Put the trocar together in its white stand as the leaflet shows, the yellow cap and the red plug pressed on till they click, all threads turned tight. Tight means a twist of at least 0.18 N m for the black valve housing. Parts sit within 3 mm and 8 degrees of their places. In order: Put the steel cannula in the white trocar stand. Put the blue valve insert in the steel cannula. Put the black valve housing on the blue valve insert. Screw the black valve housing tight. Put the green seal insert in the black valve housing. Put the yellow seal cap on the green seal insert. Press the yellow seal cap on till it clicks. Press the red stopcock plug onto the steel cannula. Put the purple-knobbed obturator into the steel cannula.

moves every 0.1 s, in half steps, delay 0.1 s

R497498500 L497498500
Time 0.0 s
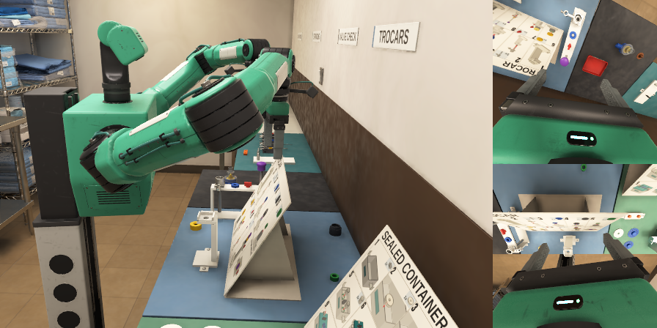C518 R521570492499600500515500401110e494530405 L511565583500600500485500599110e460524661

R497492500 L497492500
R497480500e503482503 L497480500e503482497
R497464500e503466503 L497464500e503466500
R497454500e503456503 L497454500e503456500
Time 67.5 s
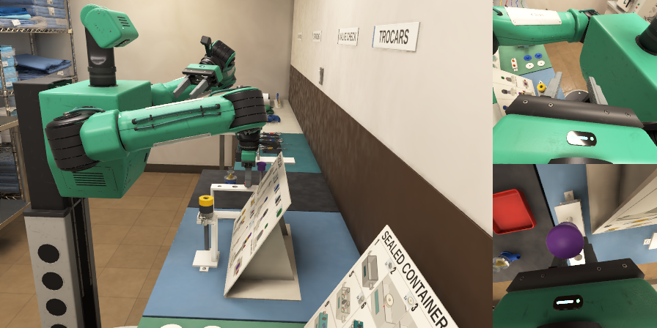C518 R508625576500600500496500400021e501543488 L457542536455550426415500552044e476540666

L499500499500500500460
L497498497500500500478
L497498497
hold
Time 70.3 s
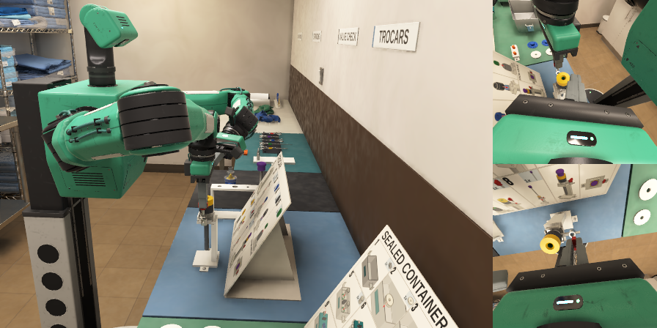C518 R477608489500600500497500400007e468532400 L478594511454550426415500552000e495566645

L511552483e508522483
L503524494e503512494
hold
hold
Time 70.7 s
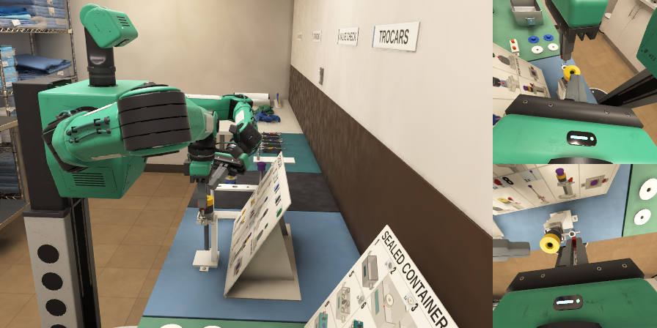C518 R477608489500600500497500400007e467532400 L480602509455550426415500552000e496569643

hold
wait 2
R497500503
R497500506 L499498504
hold
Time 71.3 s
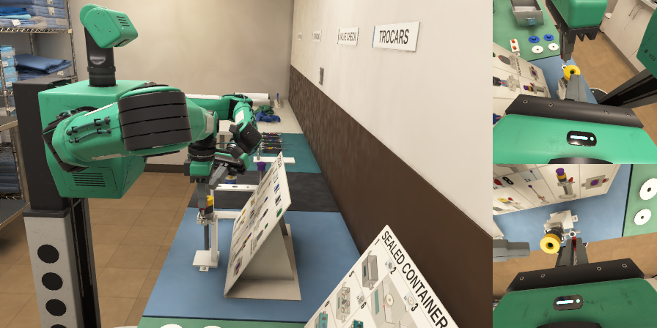C518 R477608490500600500497500400007e468532400 L480601509455550426415500552000e495569643

hold
hold
L497498500
L491500492
L484504476
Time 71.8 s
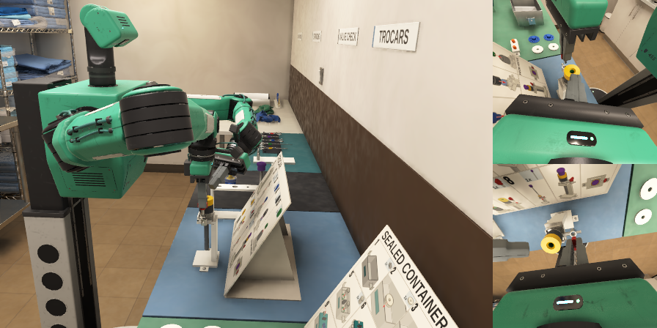C518 R477608490500600500497500400007e468532400 L480601509455550426415500552000e496569642

L480508469
L483512475
L487518485
L491522492
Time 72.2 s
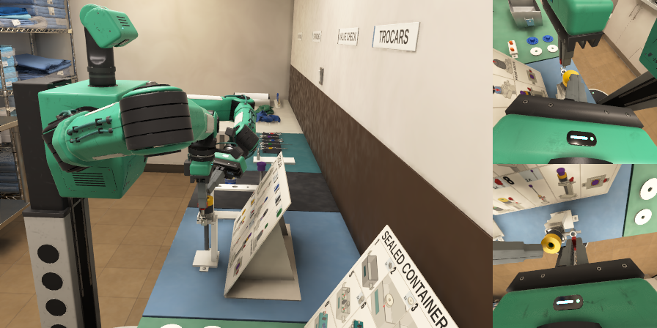C518 R477608490500600500497500400007e468532400 L477604504455550426415500552000e498570637

L494518497
hold
L499518501
hold
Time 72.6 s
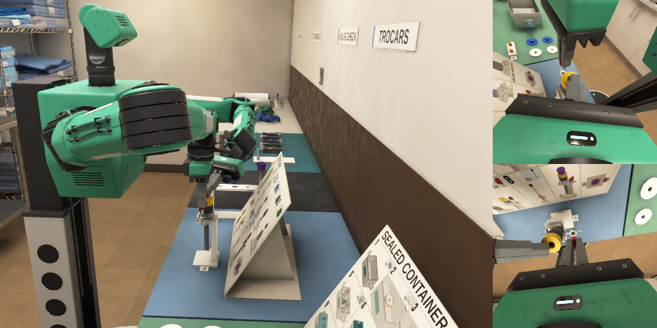C518 R477608490500600500497500400007e468532400 L476604503455548425415501552000e498571637

hold
R501506504
R503516506500502500500
R503520506
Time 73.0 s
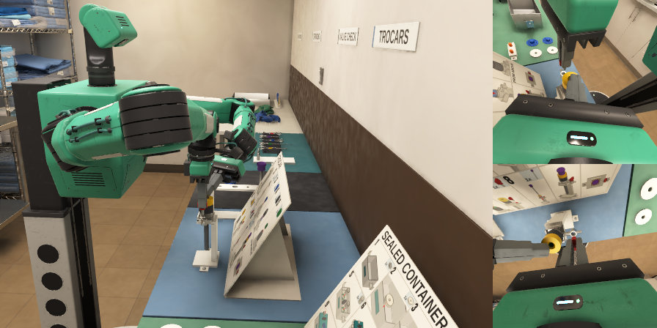C518 R477609490500600500497500400007e469533401 L476604503455548425415501552000e498572637

R501520501
R500520500
R497520500
R499518501
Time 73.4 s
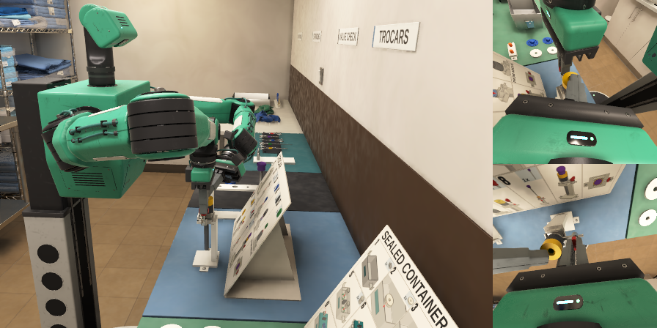C518 R478614491500600500496500400007e471535402 L476604503455548425415501552000e498572637

R499516501
R499516501
R497518500
R497520500
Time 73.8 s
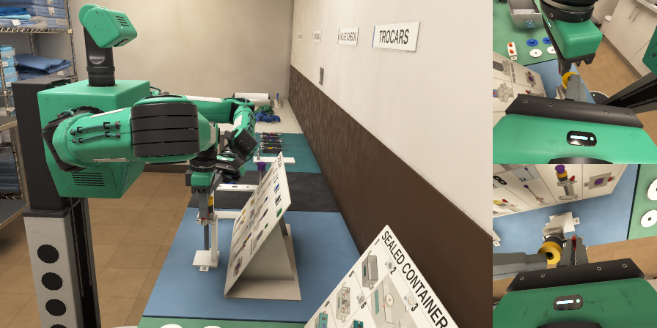C518 R478615491500600500496500400007e471536402 L476604503455548425415501552000e498572637

R497518500 L499516501
R497510500 L500504500
R497500500 L501490504
L513480527
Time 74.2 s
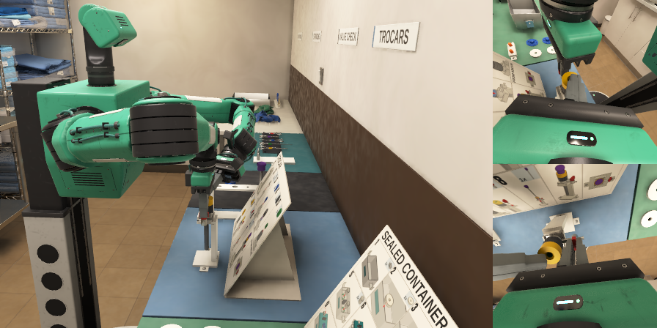C518 R478615491500600500496500400007e471536402 L476604503455549425415500552000e498571637

L524474548
R496498501 L518484539
L506494517
hold
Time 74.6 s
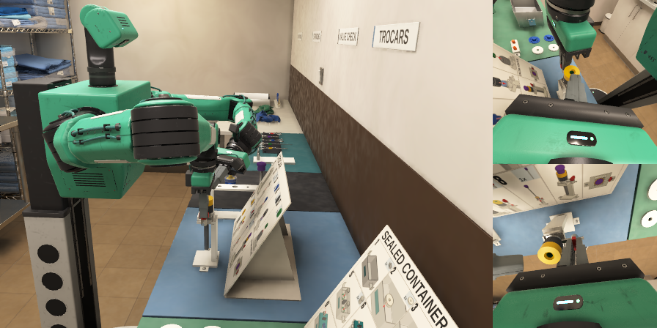C518 R477615491500600500496500400007e471536402 L480601509455550426415500552000e495570643

hold
hold
hold
hold
L497500500
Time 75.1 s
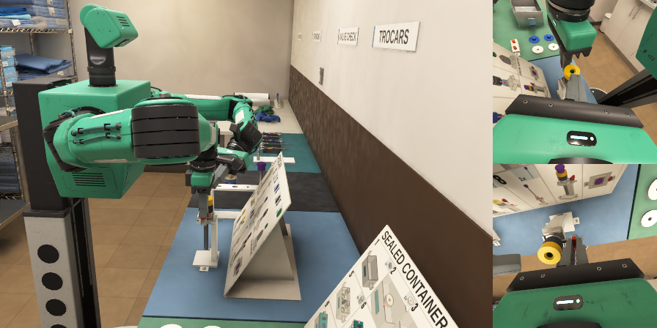C518 R477615491500600500496500400007e471536402 L480601509455550426415500552000e495570643

hold
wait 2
R499498501500500500510 L510498524501508484540e495482514
R499498501500500500508e500494503 L525496549505518466540
L542492580509532445540
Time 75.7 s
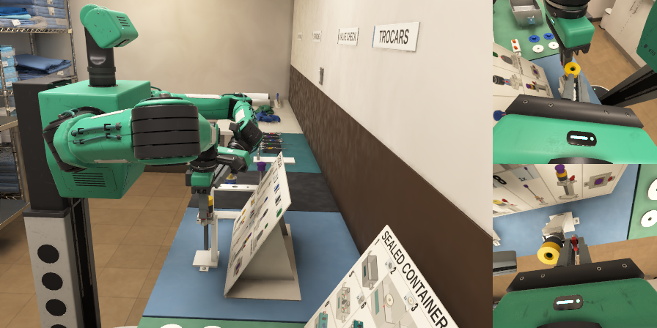C518 R478615491500600500496500400015e471536402 L483601514457556429418509557027e494566646

R496496501 L553490601511544430523
R496480501 L563490613514554428500
R500462500 L563490616517560430500e474452536
R507448496 L564490618521566435500e478452526
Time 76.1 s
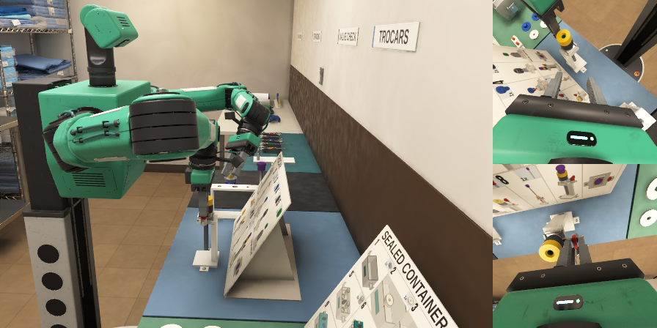C518 R478611491500600500497500400015e470533401 L496599536469580449455535582050e489556654

R514442488 L564490618524568440500e478456523
R531434474 L566490616529570447500
R547430462 L564492618533574451500
R563430452 L564494615535574458500
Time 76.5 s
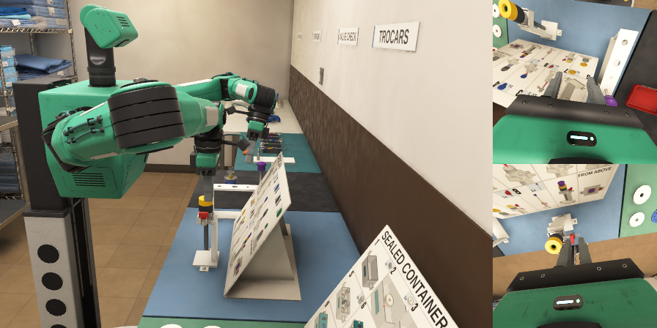C518 R484598486500600500496500400015e463530396 L509597560486596478514524596050e484549660

R570436448e467496477 L560500608533570465500
R574442443e473496482 L541506576526550478500
R577448443499500499500e481498488 L522510541517530488500
R575460442e490502493 L506508514508512494500
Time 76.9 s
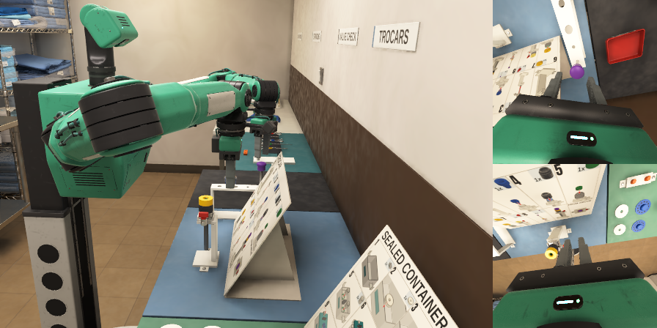C518 R499586474499600501497501400015e456530392 L519598576499600498551502586050e481547662

R570472448e497504497 L500502503
R546488464
R521502484
R503506497
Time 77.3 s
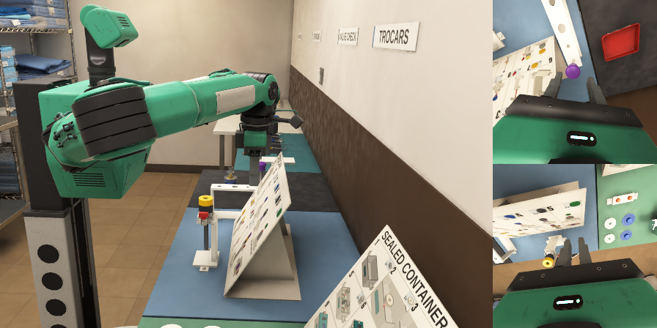C518 R510583466499600501497501400015e455531391 L519598576500600500552500586050e481547662

hold
hold
hold
L496512496
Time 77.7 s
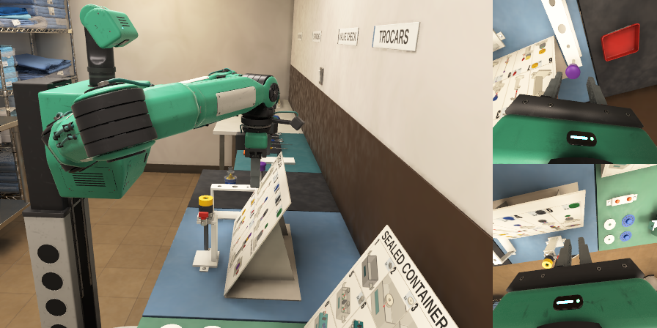C518 R510583466500600500496500400015e455531391 L519598576500600500552500586050e481547662

L494526494
L494536494
L496538499e504514499
L497534500e504506496
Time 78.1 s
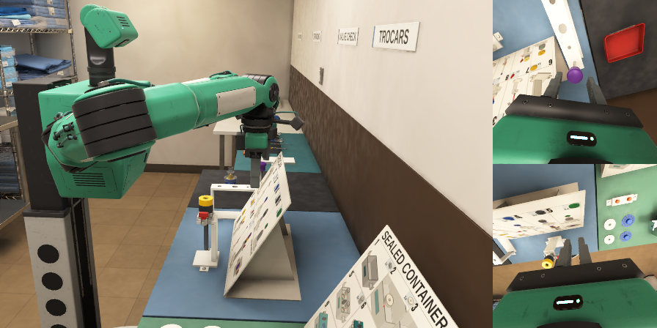C518 R510584466500600500497500400015e455531391 L519605575500600500552500586050e482549662

L497524503e503508497
L497512500
hold
hold
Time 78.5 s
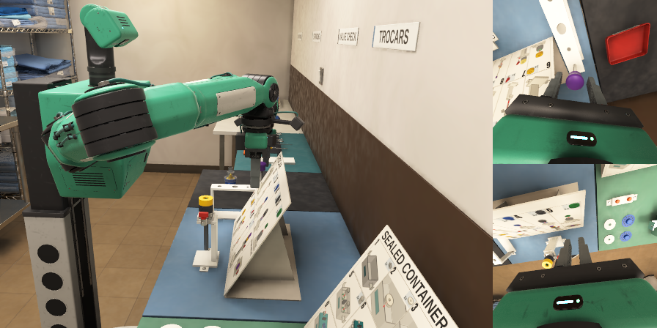C518 R510584466500600500497500400015e455531391 L518609575500600500552500586050e482550662

hold
L499498501
hold
L499498501
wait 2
L499498501500500500460
L499498501500500500460
L499498501500500500460
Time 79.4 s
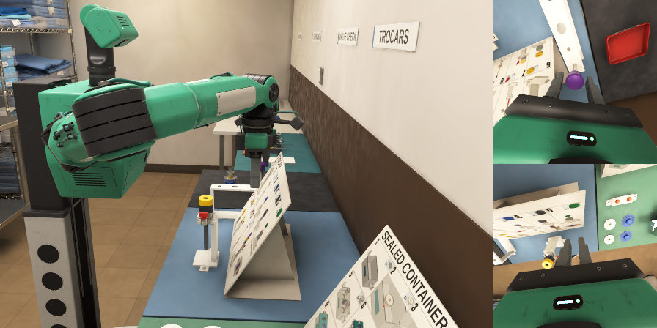C518 R510584466500600500497500400015e455531391 L519608575500600500552500586033e482550662

L497498500500500500490
L497482500500500500490
L497456500500500500490
L500422500
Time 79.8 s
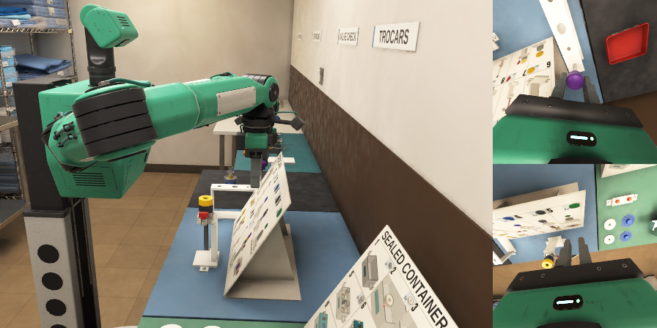C518 R510584466500600500497500400015e455531391 L519605575500600500552500586032e482549662

L500392500
L499380499e497446489
L497386500e497444486
L496402496
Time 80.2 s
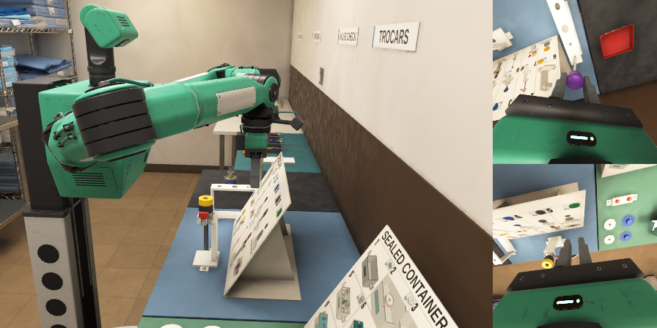C518 R510584466500600500497500400015e455531391 L519582575500600500552500586032e481539661

L493420490
L483434472
L472438451
L459442430
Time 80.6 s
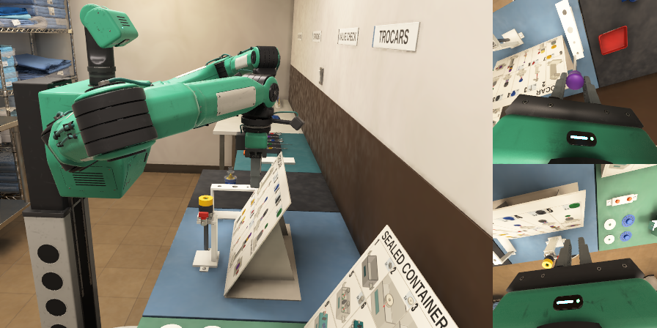C518 R510584466500600500497500400015e455531391 L516567570500600500552500586032e482531655

L452448415e526456439
L447460408e526454430
L445466405e525458425
L443472403e525462419
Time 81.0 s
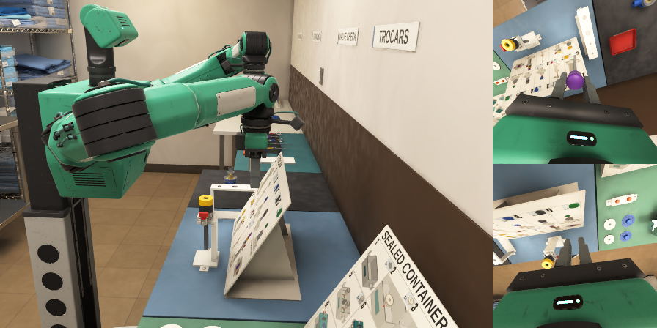C518 R510584466500600500496500400015e455531391 L505559551500600500552500586032e487522641

L444478402e524466415
L444482399e521466409
L442486399e518470406
L440490401499502499500e512472404
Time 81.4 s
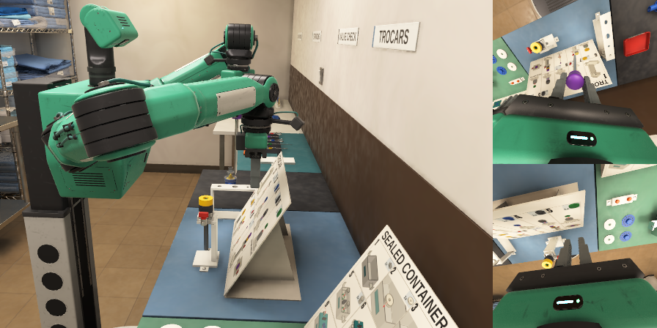C518 R510584466500600500497500400015e455531391 L494555530500600501552500586032e492514623

L442494399e508474402
L443500401
L443504403
L453510424
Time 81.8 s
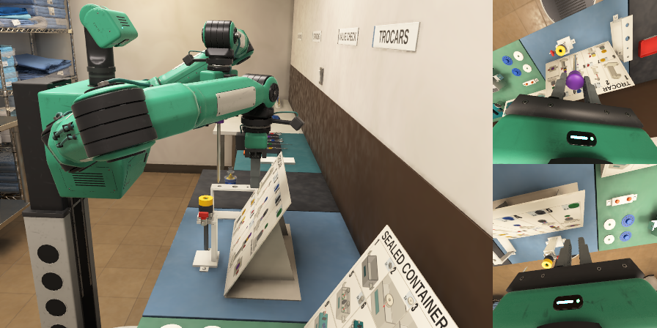C518 R510584466500600500497500400015e455531391 L482555509500600500552500585032e492509602

L469512454
L486510483
L496504499
hold
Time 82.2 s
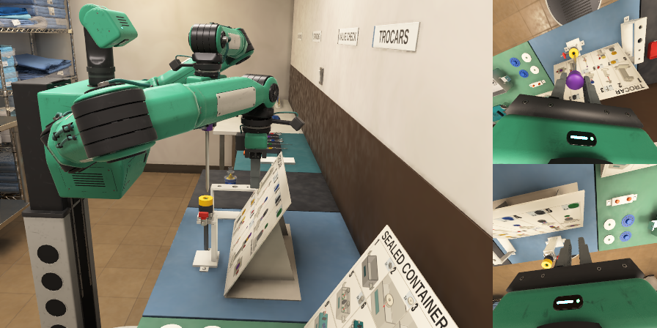C518 R510584466500600500497500400015e456531391 L478558502500600500552500585032e493509595

hold
hold
L493510499
L491522497
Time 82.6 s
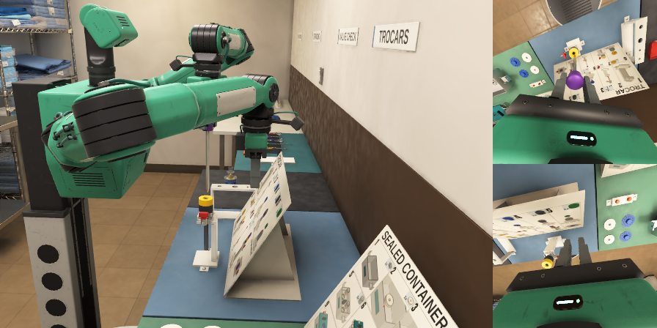C518 R510584466500600500496500400015e455531391 L478558502500600500552500585032e493509595

L493534499
L496542501e508514497
L497560503e511522497
L496576501e517532494
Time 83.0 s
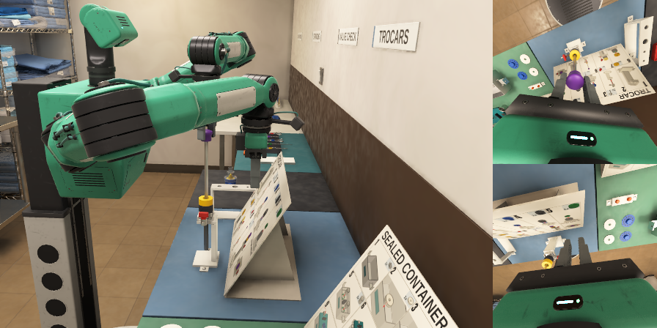C518 R510584466500600500497500400015e455531391 L477568501500600500552500585032e494512594

L496586501e521540493
L497586503e520540491
L497586503e520542491
L497586503e518542490
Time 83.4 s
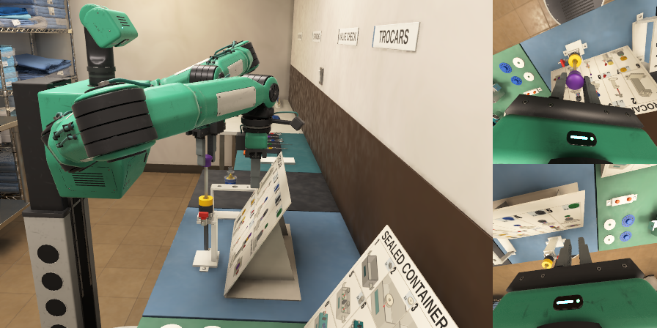C518 R510584466500600500497500400015e455531391 L477586501500600500552500585032e498520592

L496586504e517542488
L497582503e514542488
L496562501e511534491
L497538503e507522493
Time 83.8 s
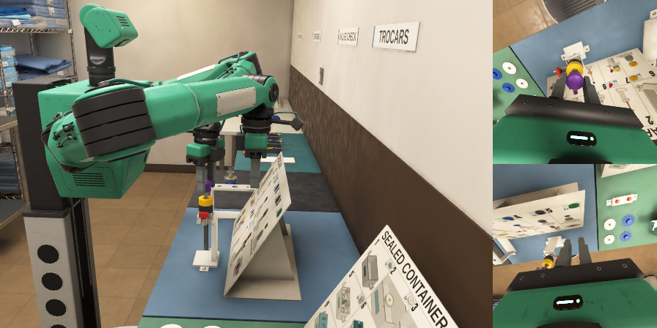C518 R510584466500600500496500400015e455531391 L477603501500600500552500585032e501528590

L497516503
hold
hold
hold
R499498501500500500530 L499498501500500500523
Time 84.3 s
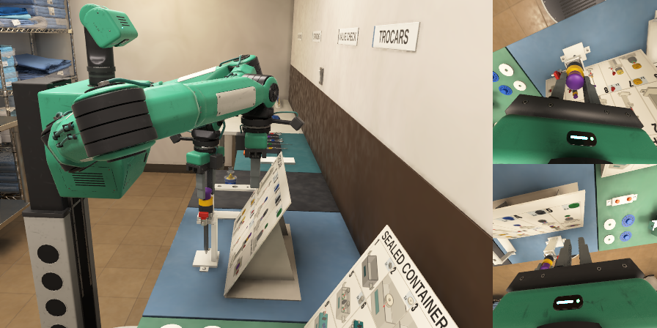C518 R510584466500600500497500400015e455531391 L477605501500600500552500585032e502529589

hold
hold
hold
hold
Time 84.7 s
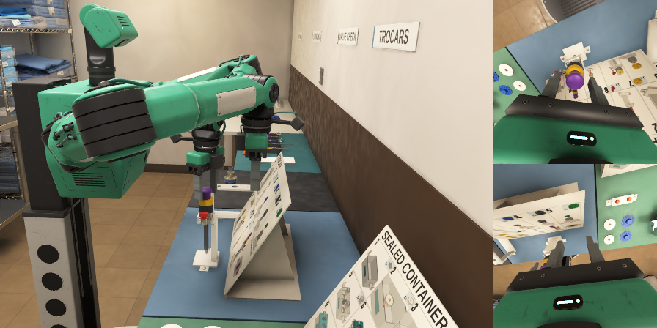C518 R510584466500600500497500400045e455531391 L477605501500600500552500585055e502529589

L497488503
L497474503
L499462501
L497458506
L498458523
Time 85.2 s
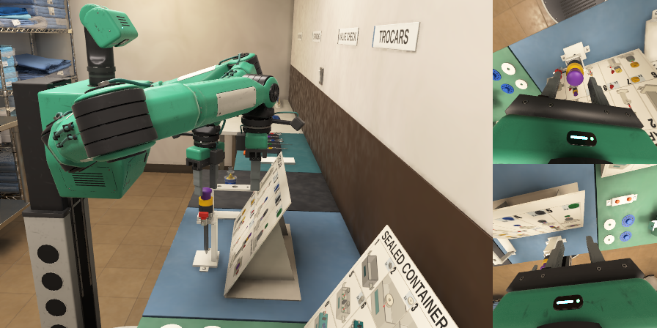C518 R510584466500600500497500400045e455531391 L477600501500600500552500585055e501526591

L499456544
L500442566
L499434579e483468584
L498444568
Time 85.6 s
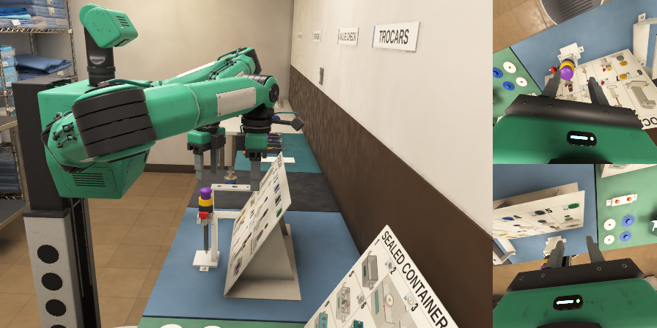C518 R510584466500600500497500400045e455531391 L477589511500600500552500585055e498521604

L498462545
L498482520
hold
L499500501
